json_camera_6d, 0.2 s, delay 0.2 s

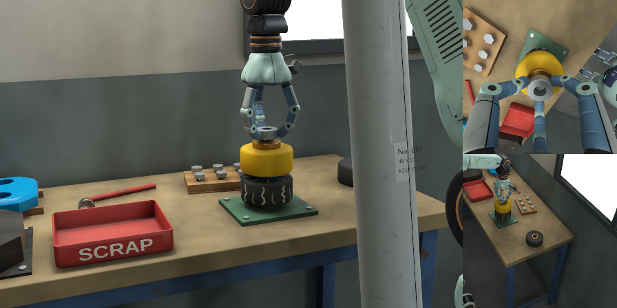R 68 -47 1015, 2 97 25, 26 23 -94, 41, tips 0 -28 146, 25 13 146, -25 13 146. Base. Camera 377, -2 -97 -25
{"arm": {"position": [0.068, -0.047, 1.015], "rotation": [0.964, -0.083, 0.251, 0.264, 0.232, -0.936], "gripper": 0.041, "thumb": [0.000, -0.028, 0.146], "index": [0.025, 0.013, 0.146], "middle": [-0.025, 0.013, 0.146]}, "base": [0.000, 0.000, 0.000]}

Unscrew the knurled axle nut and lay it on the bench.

{"arm": {"position": [0.068, -0.047, 1.014], "rotation": [0.965, -0.084, 0.250, 0.263, 0.232, -0.937], "gripper": 0.055, "thumb": [0.000, -0.036, 0.146], "index": [0.031, 0.018, 0.146], "middle": [-0.031, 0.018, 0.146]}, "base": [0.000, 0.000, 0.000]}
